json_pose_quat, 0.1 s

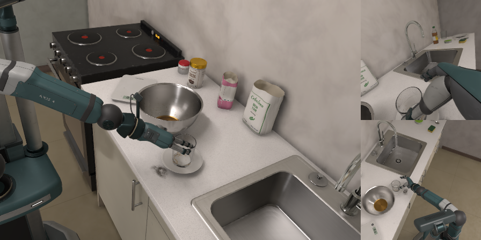R 334 524 134, -17 81 -57, 98 19 -2, 96, tips 15 -9 124, 21 102 125, 4 104 125. Camera 919 13 797, -60 53 -60, 59 80 11
{"arm": {"position": [0.334, 0.524, 0.134], "rotation": [0.363, -0.567, -0.680, -0.290], "gripper": 0.096, "thumb": [0.015, -0.009, 0.124], "index": [0.021, 0.102, 0.125], "middle": [0.004, 0.104, 0.125]}}

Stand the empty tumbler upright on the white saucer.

{"arm": {"position": [0.325, 0.495, 0.169], "rotation": [0.362, -0.572, -0.676, -0.291], "thumb": [0.015, -0.010, 0.124], "index": [0.021, 0.104, 0.125]}}
